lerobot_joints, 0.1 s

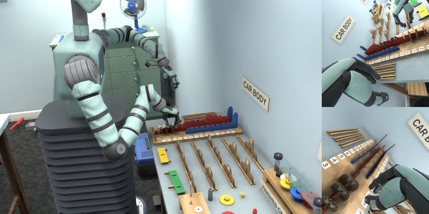R joints 18 21 -40 127 39 -118 85, 379 -86 60, 1 0 -100, 100 8 1, 14, tips 12 26 104, 18 53 106, 4 53 106. L joints 52 78 -59 129 78 -53 38, 408 193 137, 0 0 -100, -70 71 0, 30, tips 12 -18 105, 18 -60 106, 4 -61 105. Torso joints 286. Base. Camera 265 -1309 751, 5 90 -43, 100 -8 -5
{"right_j1.pos": 18.5, "right_j2.pos": 20.6, "right_j3.pos": -39.7, "right_j4.pos": 127.4, "right_j5.pos": 38.6, "right_j6.pos": -118.2, "right_j7.pos": 84.5, "right_grip.pos": 17, "right_thumb_x.pos": 12.4, "right_thumb_y.pos": 26.4, "right_thumb_z.pos": 104.3, "right_index_x.pos": 17.7, "right_index_y.pos": 52.6, "right_index_z.pos": 105.9, "right_middle_x.pos": 3.9, "right_middle_y.pos": 53.4, "right_middle_z.pos": 106.1, "left_j1.pos": 51.8, "left_j2.pos": 78.1, "left_j3.pos": -59.3, "left_j4.pos": 128.5, "left_j5.pos": 77.6, "left_j6.pos": -53.2, "left_j7.pos": 37.8, "left_grip.pos": 37, "left_thumb_x.pos": 12.5, "left_thumb_y.pos": -18.0, "left_thumb_z.pos": 104.8, "left_index_x.pos": 17.9, "left_index_y.pos": -60.2, "left_index_z.pos": 106.0, "left_middle_x.pos": 3.6, "left_middle_y.pos": -60.5, "left_middle_z.pos": 105.5, "t1.pos": 285.7, "forward.pos": 0.0, "left.pos": 0.0, "turn_left.pos": 0.0}

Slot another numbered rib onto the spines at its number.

{"right_j1.pos": 16.3, "right_j2.pos": 28.3, "right_j3.pos": -35.6, "right_j4.pos": 129.0, "right_j5.pos": 40.0, "right_j6.pos": -110.4, "right_j7.pos": 80.2, "right_grip.pos": 17, "right_thumb_x.pos": 12.5, "right_thumb_y.pos": 27.0, "right_thumb_z.pos": 104.4, "right_index_x.pos": 17.7, "right_index_y.pos": 52.2, "right_index_z.pos": 105.5, "right_middle_x.pos": 3.9, "right_middle_y.pos": 52.3, "right_middle_z.pos": 105.6, "left_j1.pos": 51.7, "left_j2.pos": 78.1, "left_j3.pos": -59.3, "left_j4.pos": 128.5, "left_j5.pos": 77.7, "left_j6.pos": -53.1, "left_j7.pos": 37.7, "left_grip.pos": 37, "left_thumb_x.pos": 12.2, "left_thumb_y.pos": -18.1, "left_thumb_z.pos": 104.8, "left_index_x.pos": 17.9, "left_index_y.pos": -60.3, "left_index_z.pos": 106.0, "left_middle_x.pos": 3.9, "left_middle_y.pos": -60.9, "left_middle_z.pos": 105.4, "t1.pos": 285.7, "forward.pos": 0.0, "left.pos": -0.1, "turn_left.pos": 0.0}
